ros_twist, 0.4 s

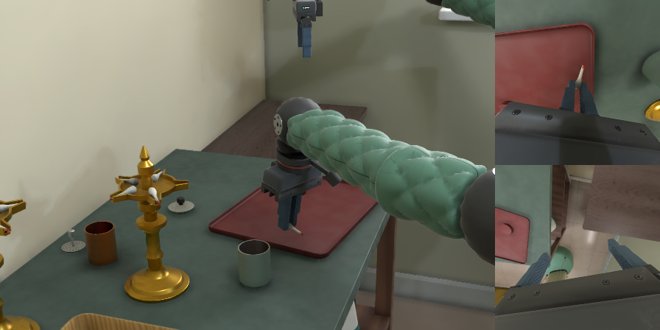R 665 -496 1079, 0 0 -100, 0 -100 0, 110. L 754 46 867, 10 -13 -99, 78 63 0, 11. Camera 839 1219 1457, -1 -93 -37, -100 3 -4

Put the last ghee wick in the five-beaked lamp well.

right_twist: {linear: {x: 0.000, y: 0.000, z: 0.000}, angular: {x: 0.00, y: 0.00, z: 0.00}}
right_gripper: {position: 0.110}
left_twist: {linear: {x: 0.168, y: 0.107, z: 0.184}, angular: {x: 0.02, y: 0.03, z: 0.74}}
left_gripper: {position: 0.008}
